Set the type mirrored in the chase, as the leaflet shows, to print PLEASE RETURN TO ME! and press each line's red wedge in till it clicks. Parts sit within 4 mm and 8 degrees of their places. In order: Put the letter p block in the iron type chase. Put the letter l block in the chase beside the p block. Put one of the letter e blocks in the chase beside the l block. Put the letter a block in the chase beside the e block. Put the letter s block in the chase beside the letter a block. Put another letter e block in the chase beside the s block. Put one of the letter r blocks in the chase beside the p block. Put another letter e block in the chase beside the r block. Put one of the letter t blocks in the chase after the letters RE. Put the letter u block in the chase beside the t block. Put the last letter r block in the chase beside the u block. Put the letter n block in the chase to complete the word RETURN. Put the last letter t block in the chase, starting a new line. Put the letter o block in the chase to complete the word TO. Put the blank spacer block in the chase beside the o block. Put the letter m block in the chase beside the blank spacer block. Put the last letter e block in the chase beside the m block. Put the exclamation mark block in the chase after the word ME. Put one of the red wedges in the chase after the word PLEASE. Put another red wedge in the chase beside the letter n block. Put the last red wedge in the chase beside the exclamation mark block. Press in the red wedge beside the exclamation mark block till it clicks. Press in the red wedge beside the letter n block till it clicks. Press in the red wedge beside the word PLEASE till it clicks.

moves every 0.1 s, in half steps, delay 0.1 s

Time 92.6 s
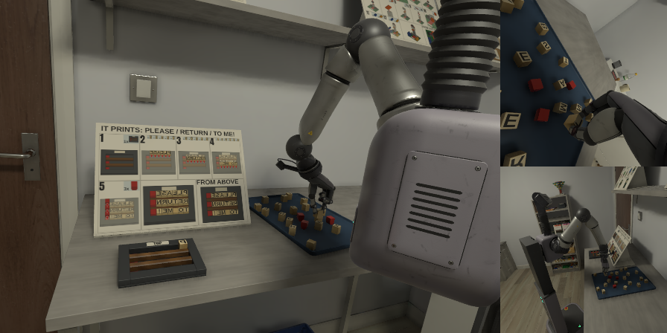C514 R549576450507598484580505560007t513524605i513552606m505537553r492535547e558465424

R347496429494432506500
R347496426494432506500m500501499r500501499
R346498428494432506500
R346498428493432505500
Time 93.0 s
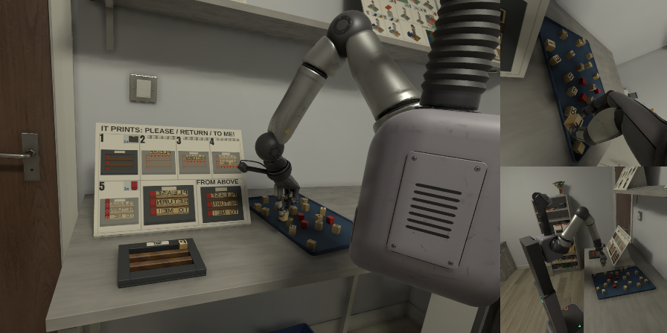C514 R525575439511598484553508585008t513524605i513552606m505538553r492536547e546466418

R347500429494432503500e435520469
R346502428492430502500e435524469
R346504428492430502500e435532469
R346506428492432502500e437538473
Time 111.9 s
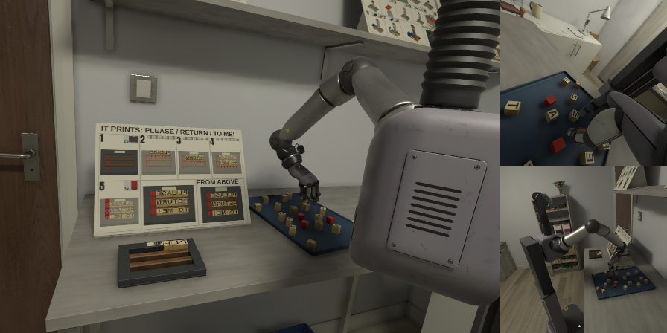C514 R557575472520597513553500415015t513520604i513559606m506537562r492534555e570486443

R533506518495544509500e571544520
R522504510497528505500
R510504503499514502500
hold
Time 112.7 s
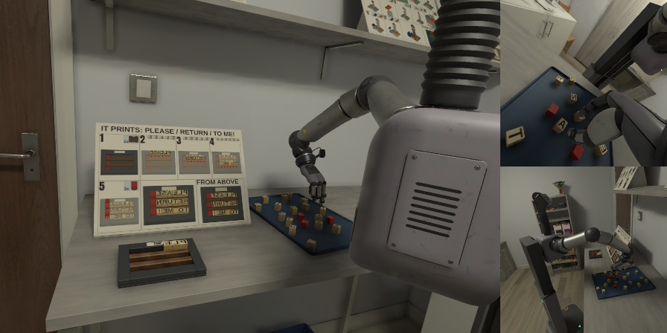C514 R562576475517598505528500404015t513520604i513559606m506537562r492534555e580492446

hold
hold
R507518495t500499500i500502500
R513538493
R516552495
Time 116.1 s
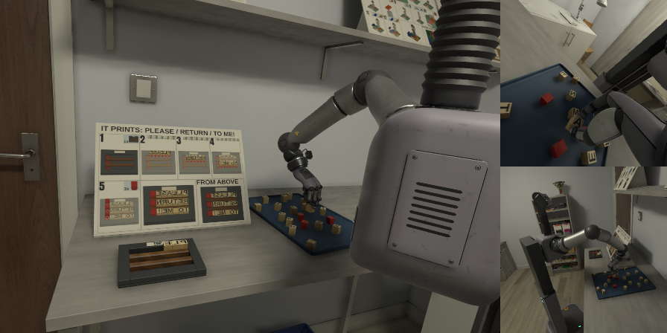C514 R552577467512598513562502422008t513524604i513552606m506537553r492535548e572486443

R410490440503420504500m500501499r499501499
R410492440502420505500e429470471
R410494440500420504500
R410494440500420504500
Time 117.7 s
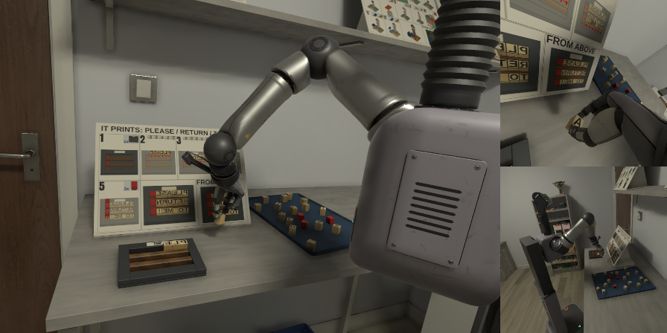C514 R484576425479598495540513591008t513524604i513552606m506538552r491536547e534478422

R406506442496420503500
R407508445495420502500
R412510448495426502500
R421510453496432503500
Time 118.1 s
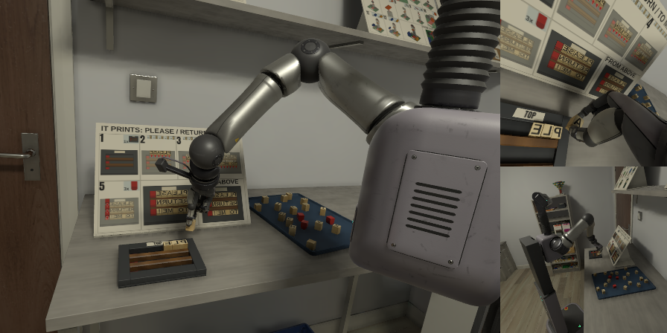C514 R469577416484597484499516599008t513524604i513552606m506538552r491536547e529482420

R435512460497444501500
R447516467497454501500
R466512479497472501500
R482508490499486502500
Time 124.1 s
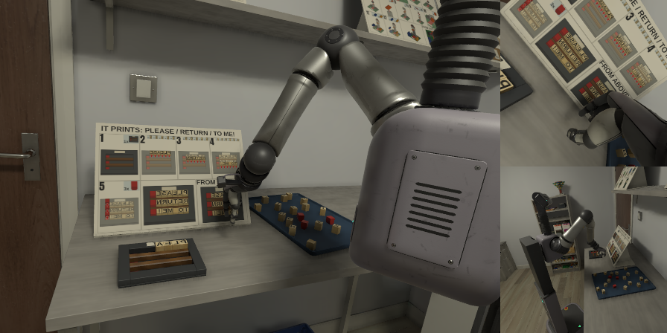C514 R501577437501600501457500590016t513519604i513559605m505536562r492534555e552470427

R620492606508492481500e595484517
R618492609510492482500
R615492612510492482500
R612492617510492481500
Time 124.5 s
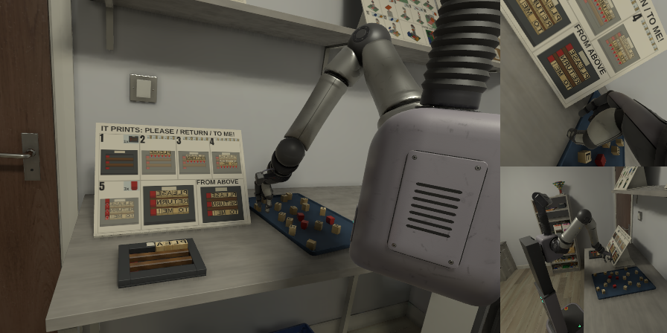C514 R526576459512599506451500587015t513519604i513559606m505536562r492534555e569467429

R605494621510492481500
R602496623512492482500e539510512
R593498618511492483500e537518520
R584502609510492485500e531524523
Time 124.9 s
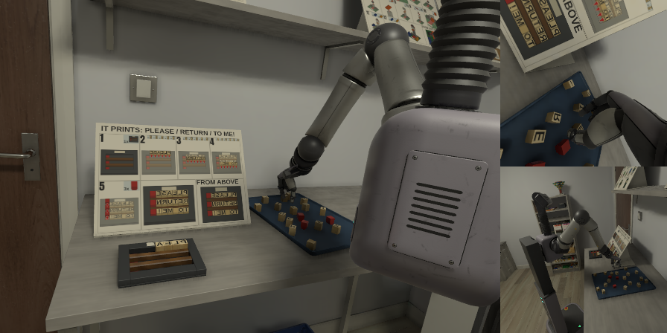C514 R544575481522597513447501585015t513519604i513559606m505536562r492534555e576468430

R569504594509492487500
R553508574508494489500
R532506547
R515504522
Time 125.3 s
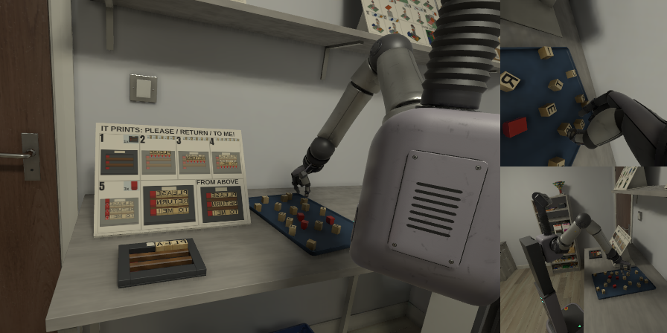C514 R554576495528594518444501583015t513519604i513559606m505536562r492534555e579472434

R505500507503500499500
R500500500
hold
hold
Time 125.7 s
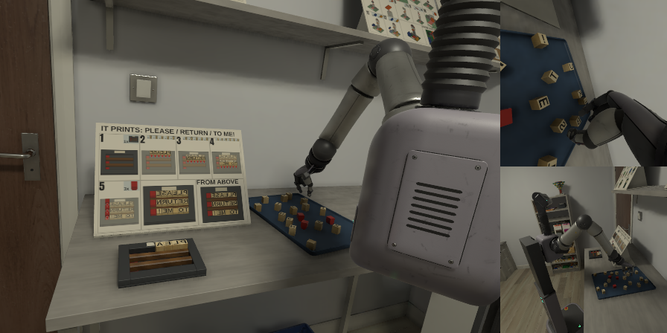C514 R556577497528594519443500582015t513519604i513559606m505536562r492534555e579473435

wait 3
R499496497
R496496498
hold
hold
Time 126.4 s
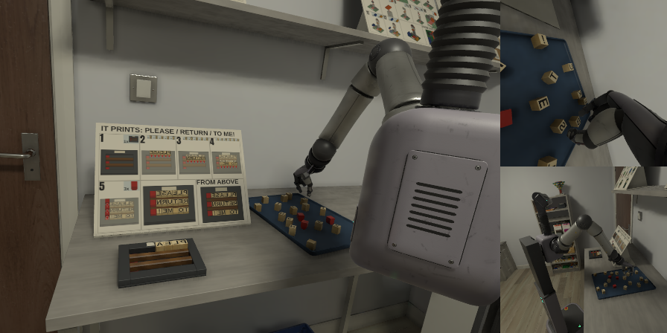C514 R555577497528594519443500582015t513519604i513559606m505536562r492534555e579473435

hold
hold
R504518500500502500500t500499500i500501500
R509538505500504500500
R512550507
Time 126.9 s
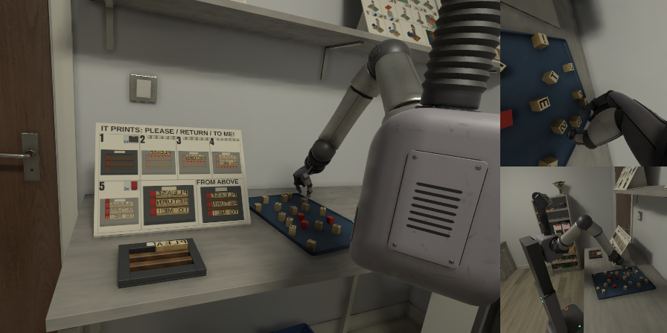C514 R556580497529594519444500583016t513519604i513560606m505537562r492534555e579475436

R513550509
R511538506
R507526504
R504514500
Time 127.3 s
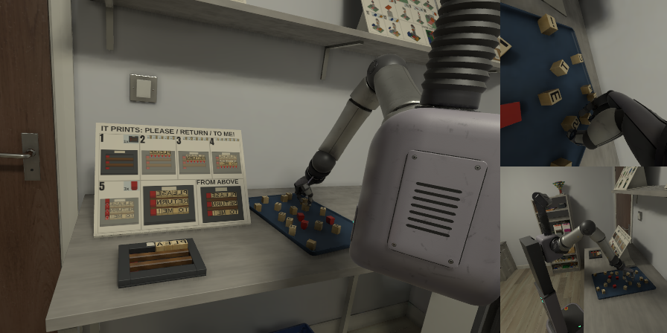C514 R558588498529594519445500584017t513519604i513560606m505537562r492534555e582481440

R503508499
hold
hold
hold
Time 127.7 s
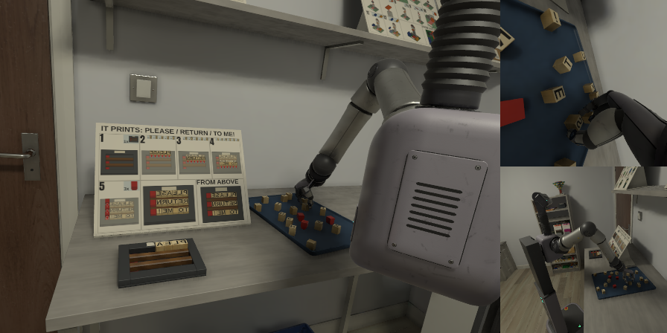C514 R558588499529594519445500583017t513519604i513560606m505537562r492534555e583482441

Rt500504500i500495500
hold
Rt500504501i500494500
Rt500504501i500494500
Rt500504500i500494500
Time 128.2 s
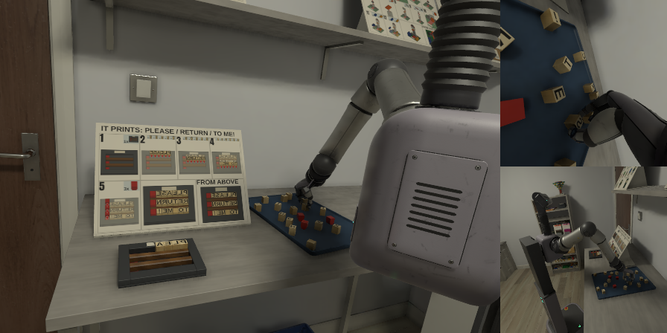C514 R558588499529594519445500583010t513523605i513554606m505537562r492534555e583482441

Rt500506500
Rt500505498i500495498
Rt500509498i501491497m500500498r500500498
Rt501513496i502487495m500500497
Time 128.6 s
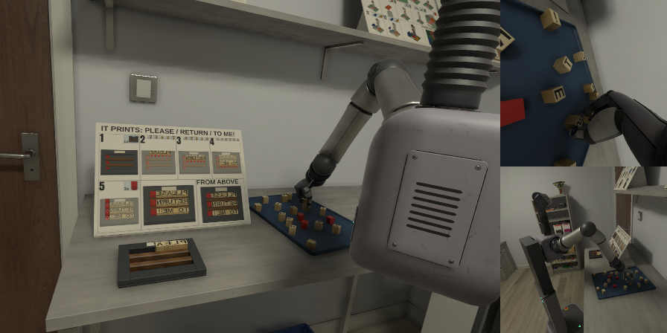C514 R558588499529594519445500583008t513524605i513552606m505537562r492534555e583482441

Ri502488496r500500497
R498496499t501513496i502487496m500500497
R498488499m500500497r500500498
R500478500r500500498
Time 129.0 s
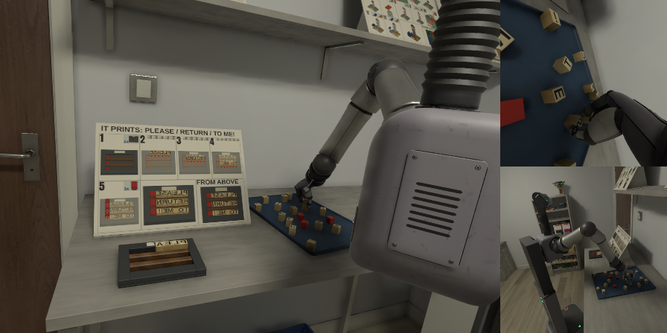C514 R558588499529594519445500583007t512525605i513552606m505537558r492534552e582482441

R501466498
R497456494503500499500m500500497r500500498
R477458467511500497500e492466477
R454464439519500494500r500500498e484470480
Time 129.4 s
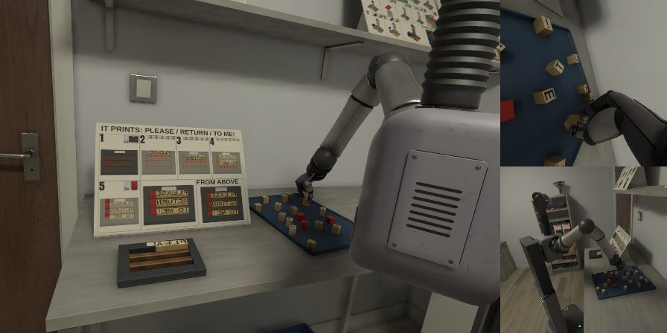C514 R557582497529593521445499583007t512525604i513552606m505537555r492534550e581477437

R429474409525502491500m500500498r500501498e463478484
R411484391528502490500e436488493
R399490380526504489500e412500495
R394494377524504490500e392508494
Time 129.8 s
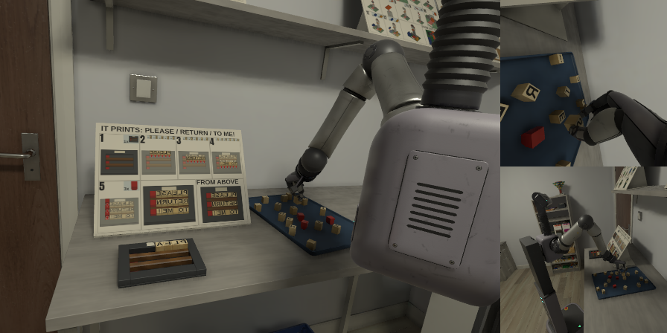C514 R543578480534587535446488583007t512525604i513552606m505537554r492535548e571474435

R391496378519504490500m500501499r500501499e379514485
R387498380514504491500e375518475
R384498383508506493500e379520464
R382498386503506495500e390522456
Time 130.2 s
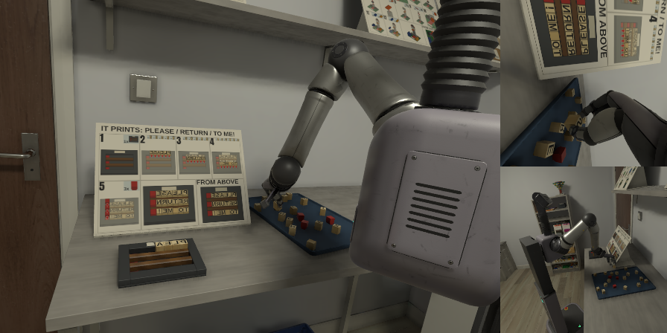C514 R523577460540581542447483583007t512525604i513552606m506538553r492536547e549477431

R378498389495506497500
R376500392489506499500
R374500396487508500500
R373500399484508500500
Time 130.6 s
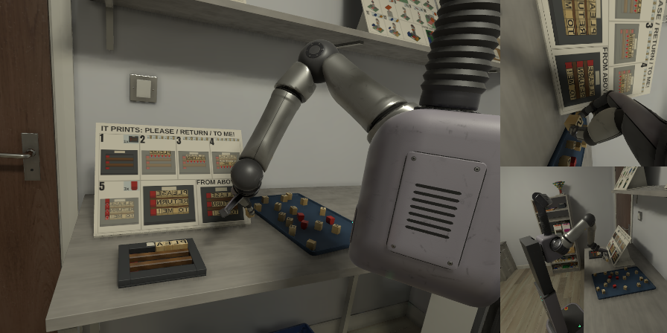C514 R502577441543582537451487586007t512525604i513552606m506538553r492536547e533481423

R371500403480508503500
R369502406475510505500
R370502409471510507500
R369504414468510508500
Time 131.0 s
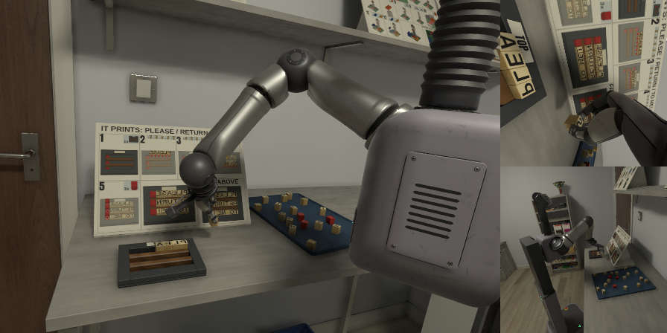C514 R478578424544587523456498590007t512525604i513552606m506538553r492536547e521489415

R376504422469508511500
R386506429469508511500
R407508445475508509500
R427510458480506507500
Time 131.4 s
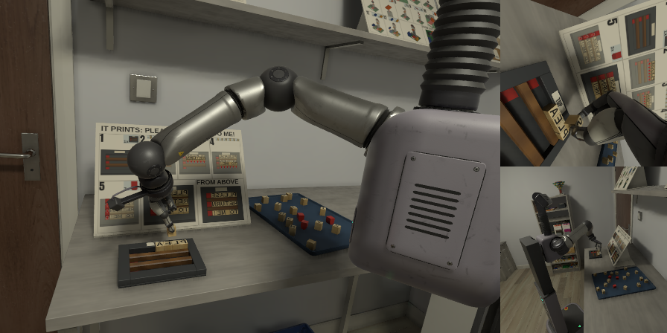C514 R456580409540592502462515591007t512525604i513552606m506538553r492536547e513499408

R456508476488504505500
R479506489
R495502497
hold
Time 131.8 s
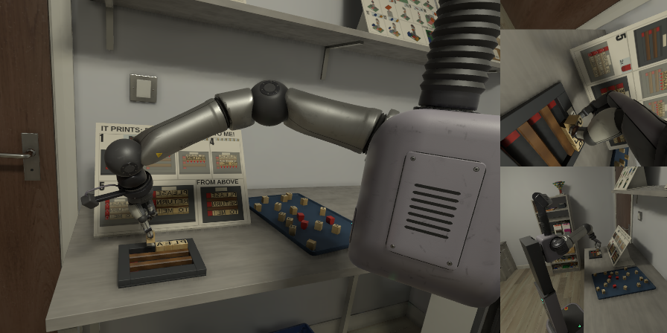C514 R451581407538592498463518591007t512525604i513552606m506538553r492536547e511504405

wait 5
R503498499
hold
R503498499
hold
hold
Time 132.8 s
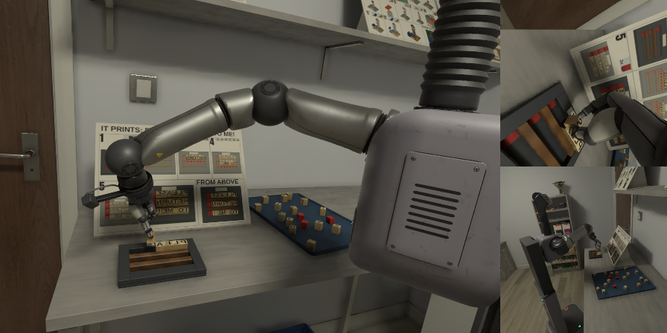C514 R452581407538592498463517591007t512525604i513552606m506538553r492536547e511504405

R500506500502500501500
R500514500504500502500
R501520498
R501520498
R501516498
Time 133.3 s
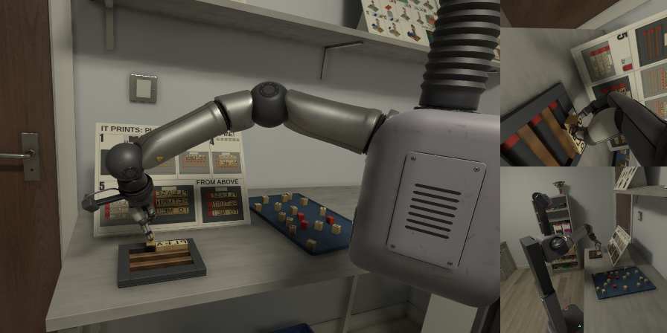C514 R452583407538593499462516591007t512525604i513552606m506538553r492536547e510506404

R501512498
R502508501504500502500
R502508501509500505500
R504510497517500507500
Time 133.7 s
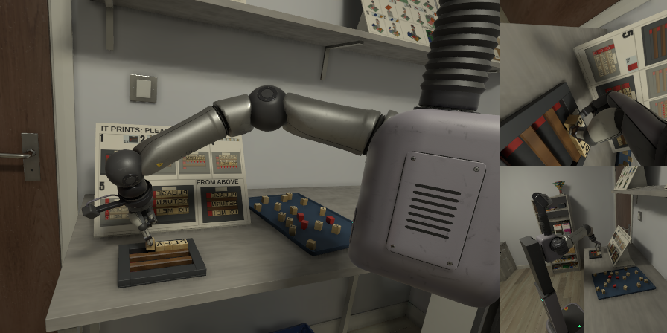C514 R452586407537593501462514592007t512525604i513552606m506538553r492536547e510507404

R507512492522500510500
R508512493522500510500
R506510494517500507500
R504506497511500506500
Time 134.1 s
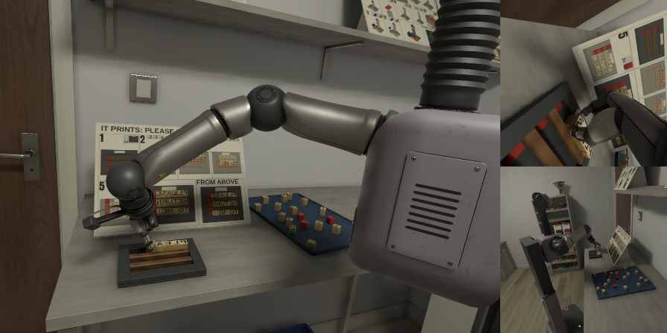C514 R452588407532594512462501592008t512524604i513552606m506538553r492536547e509507401

hold
R504500497502500501500
hold
R501500498
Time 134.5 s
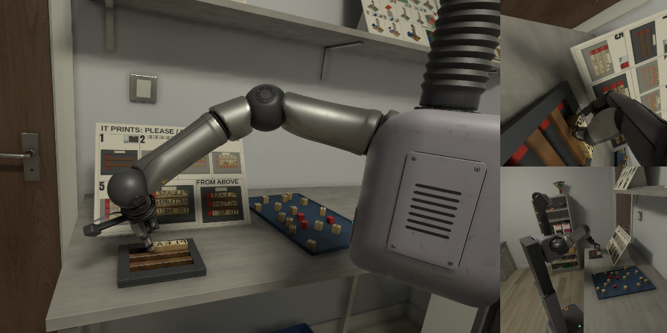C514 R452588407530594515462498592008t512524604i513552606m506538553r492536547e509506400

hold
hold
Rt501509498i502490497
Rt500503499i500497499
Rt500499500i500501500
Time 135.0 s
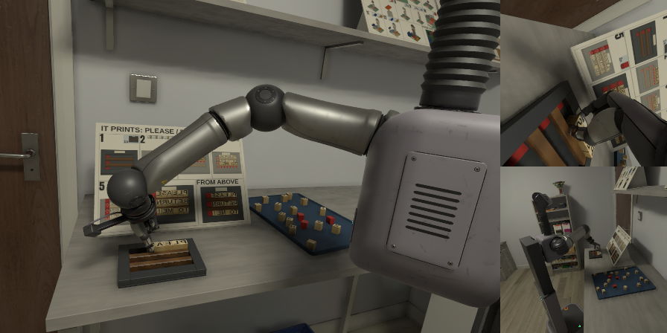C514 R453588407531594515462498593008t512524605i513552606m506538553r492536547e509507400

R501500498t500498500i500502500
Rt500497500i500504500
Rt500496500i500505500
Rt500496500i500507500m500498503r500499504
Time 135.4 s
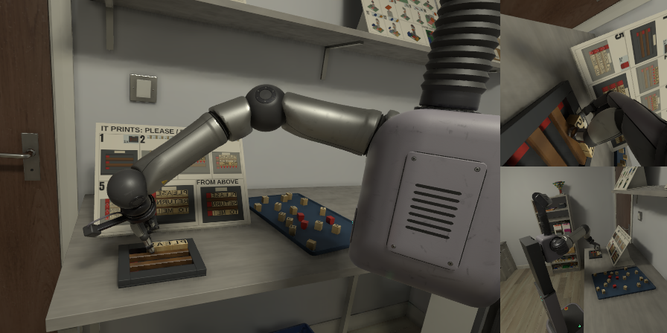C514 R453589407531594515462498592014t512520605i513555605m506538553r492536547e509507400

Rt501499500i500507500m500499503r500498505
Ri500506500m500499507r500498506
Rt500501500m500499506r500499504
Rm500500505r500500503
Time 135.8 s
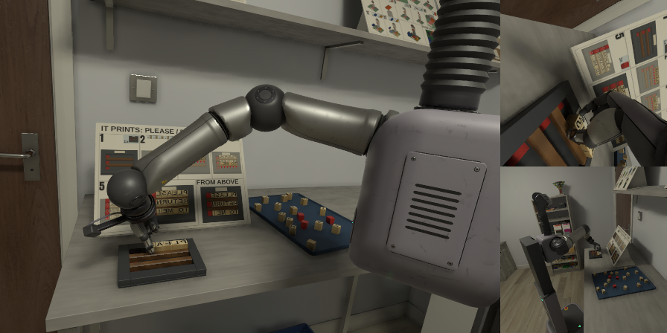C514 R452589407531594515462498592017t513519605i513561605m506536559r492534553e509507400

Rm500500503r500500502
R501498498t500502500
R501494498t500507499i500495499
R501488498m500500498r500500498
R503478499i500494499m500500497
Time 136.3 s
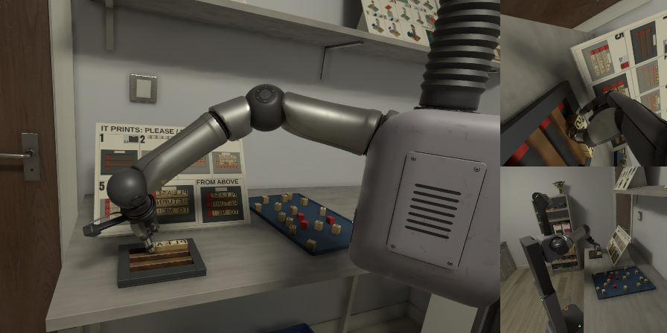C514 R452587407531594515462498593010t513525604i513558605m506536561r492534554e509506400

R504470500500498500500t500496500i500500501m500500501r500500501
R515466510499486502500
R528466520495470504500m500500502
R546470532493452505500m500501501
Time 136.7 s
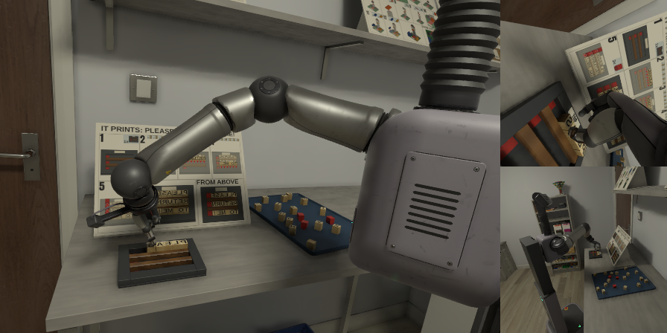C514 R455582409527595517452498588014t512520604i513559606m506536562r492534555e512499404

R560474541490438506500
R571478545488430505500
R579480547486426504500
R584482546485422503500
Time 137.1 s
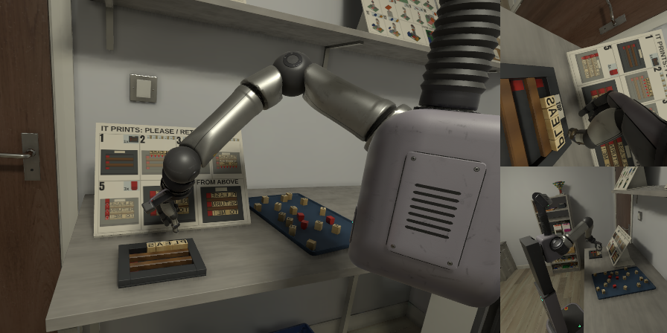C514 R465579417518596520423501564015t512520604i513559606m506537562r492534556e526485419

R588484548485422503500
R591486547486422501500
R592486548488424501500
R592488545489426499500
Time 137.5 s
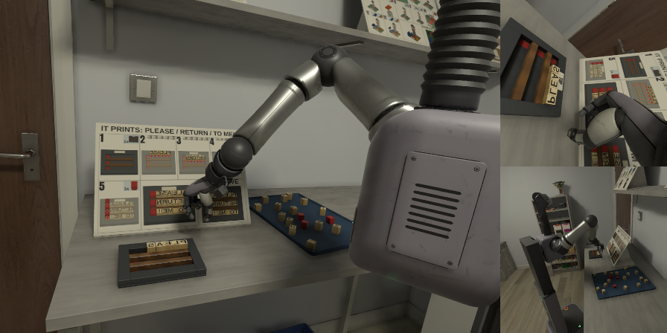C514 R481576426507598518402503521015t512520604i513559606m506537562r492534556e551480434

R586490542489430499500
R578492540489438499500
R574492540491444500500
R575490543492446498500
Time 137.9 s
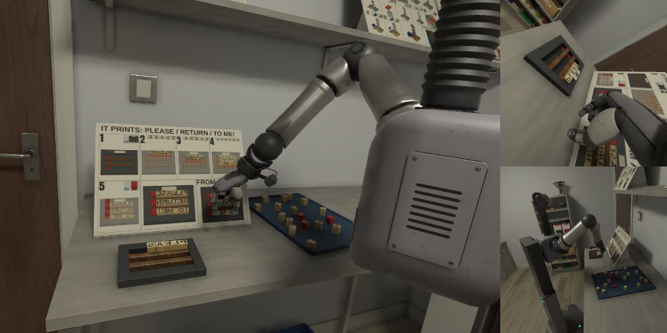C514 R497575434500599513403503476015t512520604i513559606m506537562r492534556e565473434

R579490547492444498500
R588492552493438496500e494480481
R597494559491434495500e497496496
R609496568492428493500e501510512
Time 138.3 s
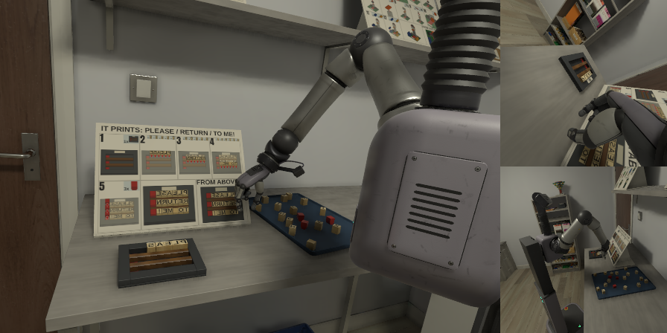C514 R510573443498600508416502446015t512520604i513559606m506537562r492534556e565469430

R618498573490426493500e507524524
R617502574492428493500e508534532
R607506571492434493500
R588510561494446494500
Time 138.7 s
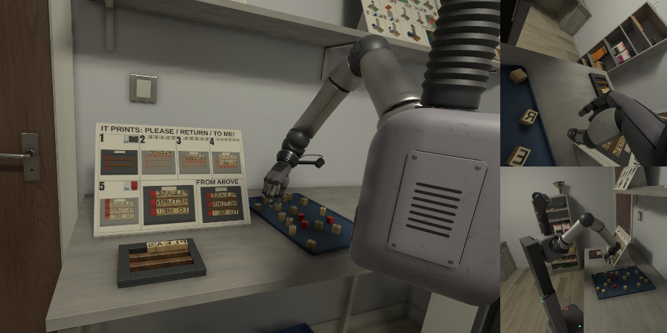C514 R531573456498600502447501415015t512520604i513559606m506537562r492534556e567474435

R567514548496458495500
R541512529497474496500
R519508515
R505504503
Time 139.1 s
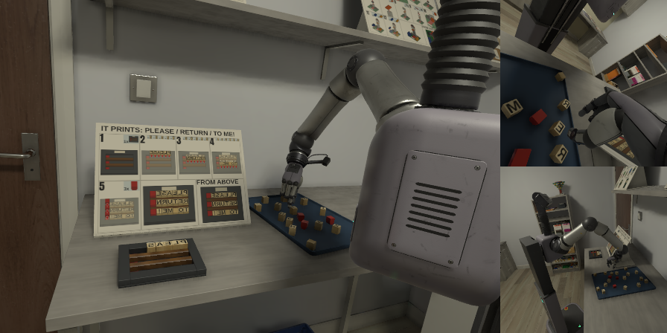C514 R540576462499600499464499407015t512520604i513559606m506537562r492534556e568479439

hold
hold
R498498499
hold
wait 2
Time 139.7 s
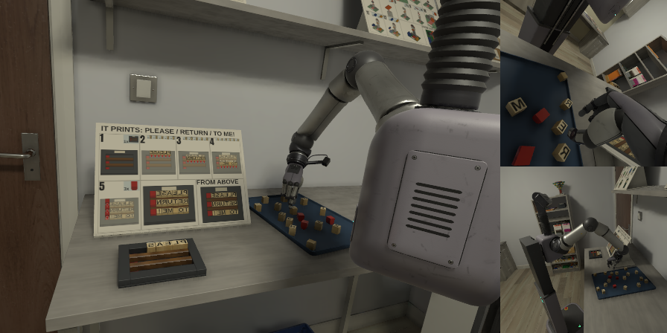C514 R540576463500600500464500407015t512520604i513559606m506537562r492534556e568480439

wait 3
R499498497
hold
hold
R499520497t500498500i500501499
R502542496
R502556496i500501500
R501552498
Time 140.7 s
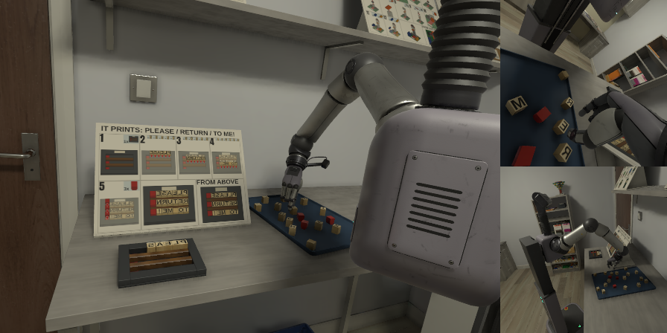C514 R540580462500600500464500407017t512519604i513560605m506537562r492534556e567484441

R500540500
R501528498
R499516497e494510503
R499508497e493504501
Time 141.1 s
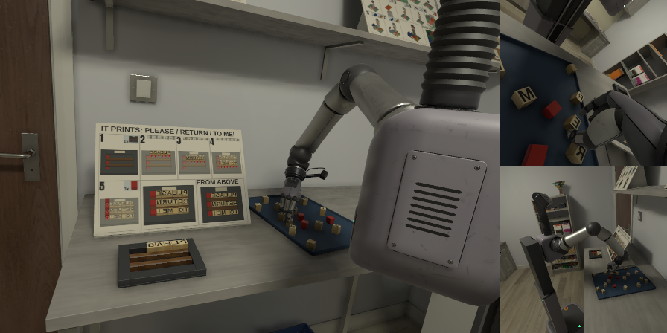C514 R540588463500600500464500407017t512518604i513560606m506537562r492534556e567488444

hold
hold
hold
Rt500504501i500494500
hold
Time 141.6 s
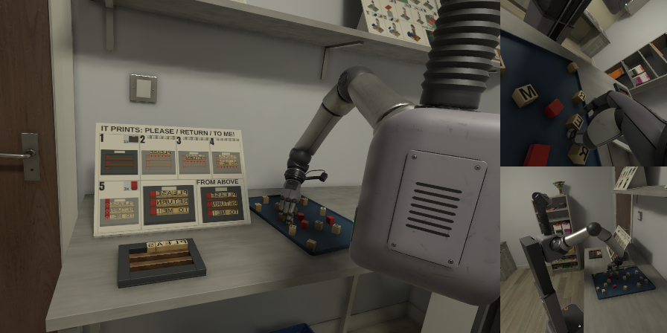C514 R540588463500600500464500407017t512518604i513560606m506537562r492534556e566488444

Rt500505500i500494500
Rt500506500i500494500
Rt500506500i500494500
Rt500501500i500497500
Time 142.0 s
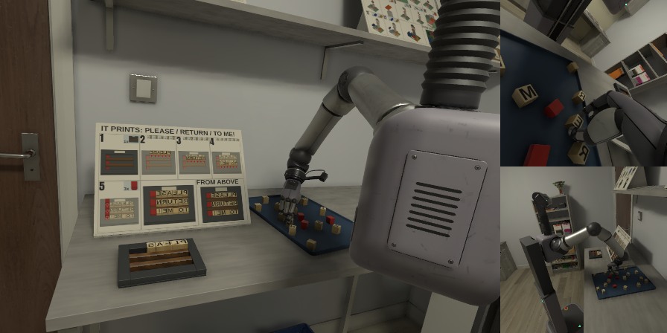C514 R540588463500600500464500407009t512523605i513554606m506537562r492534556e566488443

Rt501504498i501494498r500500499
Rt501509497i502490496m500500497r500500498
Rt501512496i502488496
Ri502490496r500500497
R501494498t501513497i502489497m500500497
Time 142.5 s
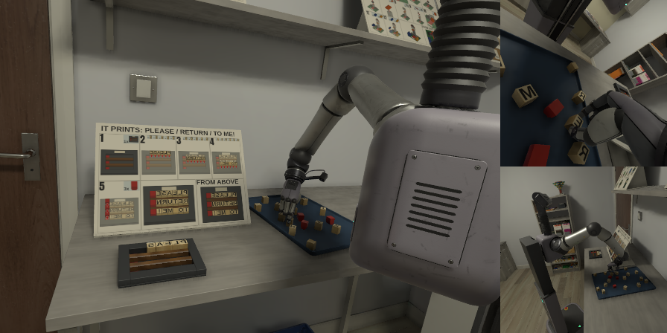C514 R540588463500600500464500407008t513524604i513551605m506537560r492534554e566488443

R501486498t501512497r500500498
R499472497m500500497r500500498
R499460497
R488456484501512498500i501488496m500500497r500500498
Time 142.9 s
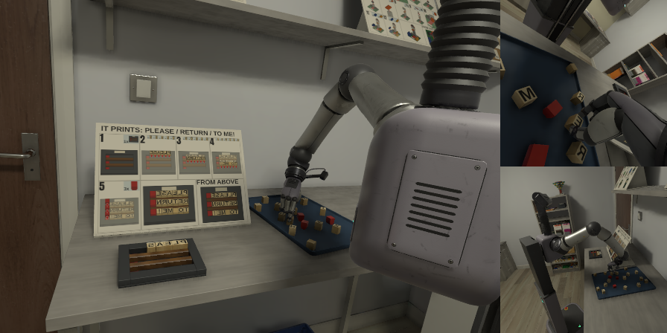C514 R540585463500600500464500407007t512524604i514552606m506537557r492534551e567485442

R470460463504530497500
R448468440504550497500m500500498r500500498
R432478424505566496500m500500498r500501498e499444461
R418484420505574496500e492448459
